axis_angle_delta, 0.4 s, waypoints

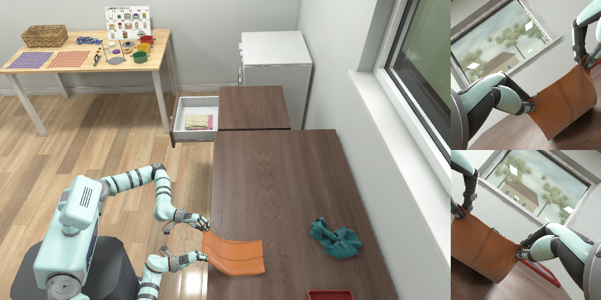R 616 -81 952, 69 23 -69, 72 -4 70, 0, tips 14 34 105, 20 44 106, 3 41 105. L 622 52 951, 66 -29 -70, -72 4 -69, 0, tips 11 -30 105, 14 -41 105, 4 -41 106. Base. Camera 706 -715 2169, 1 72 -70, 100 -5 -3

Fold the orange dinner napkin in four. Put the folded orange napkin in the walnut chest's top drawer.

right position: 1.1 0.1 6.4; rotation: 0.02 1.00 0.04 8.0; thumb: 0.0 1.7 -0.7; index: -0.3 -1.2 -0.5; middle: 0.0 -0.5 -0.3
left position: 1.0 0.2 6.3; rotation: 0.05 1.00 0.07 7.7; gripper: 0.1; thumb: 0.3 -1.8 -0.6; index: 0.2 1.0 -0.4; middle: 0.0 0.5 -0.3
base: 0.0 -0.1 0.1
